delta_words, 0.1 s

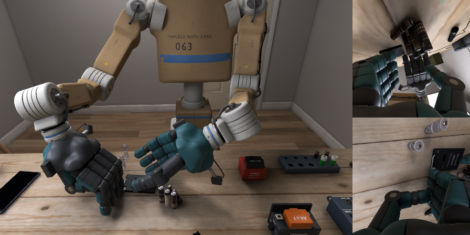R -229 443 400, 26 96 -12, 96 -27 -11, 0, tips 0 30 144, 43 56 184, 14 56 184, -14 56 184, -43 56 184. L -85 385 420, -87 49 -9, -7 -31 -95, 78, tips 0 54 180, 43 -50 184, 14 -50 184, -14 -50 184, -43 -50 184. Camera 461, -1 48 88, 100 3 0

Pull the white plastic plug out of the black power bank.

R left 7 down 13 away 1 tipnear 1 tipleft 3 close 1t500500500i500489500m500489500r500489500l500489500 L right 2 down 13 tipnear 1 open 5t500500500i500483501m500500500r500500500l500500500
